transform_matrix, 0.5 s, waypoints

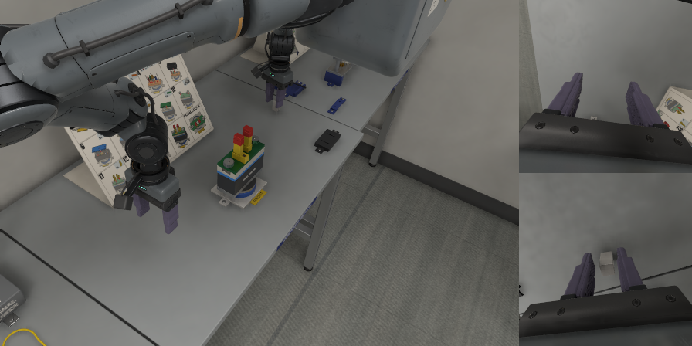R 357 -371 45, -1 1 -100, 98 -19 -1, 34. L 243 312 173, 0 0 -100, 100 0 0, 65. Base. Camera -190 706 858, 34 -64 -69, -84 -54 8
right matrix: 0.192 0.981 -0.005 0.357 0.981 -0.192 0.005 -0.371 0.004 -0.006 -1.000 0.045; gripper: 0.034
left matrix: -0.002 1.000 0.000 0.243 1.000 0.002 0.001 0.312 0.001 0.000 -1.000 0.173; gripper: 0.065
base: 0.000 0.000 0.000

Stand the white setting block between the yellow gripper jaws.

right matrix: 0.192 0.981 -0.004 0.357 0.981 -0.192 0.004 -0.371 0.004 -0.004 -1.000 0.034; gripper: 0.010
left matrix: -0.003 1.000 0.000 0.243 1.000 0.003 0.000 0.312 0.000 0.000 -1.000 0.173
